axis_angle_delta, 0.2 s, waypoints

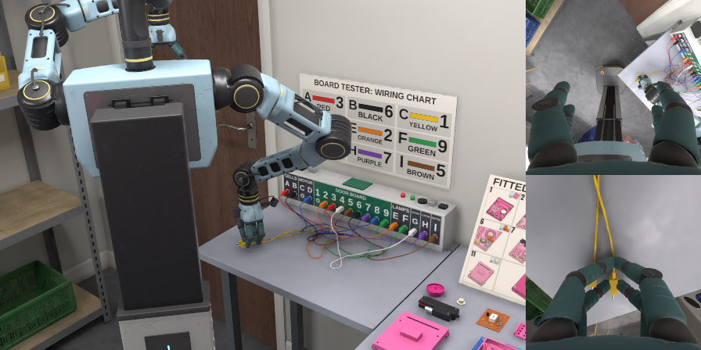R 258 -240 26, 0 0 -100, -96 -28 0, 0, tips 18 -4 130, 19 5 132, -19 11 130, -19 -11 130. L 411 -32 530, 0 0 -100, 0 -100 0, 112, tips 19 66 131, 19 -66 131, -19 -66 131, -19 66 131. Base. Camera -1314 -152 936, 91 -8 -40, -11 -99 -5

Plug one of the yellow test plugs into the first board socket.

right position: 0.3 -0.5 4.3; rotation: 0.02 0.02 -1.00 2.5; thumb: 0.0 2.8 -2.0; index: 0.0 -4.2 -3.7; middle: 0.0 -3.9 -2.9; ring: 0.0 3.8 -2.9
left position: 0.0 0.0 0.0
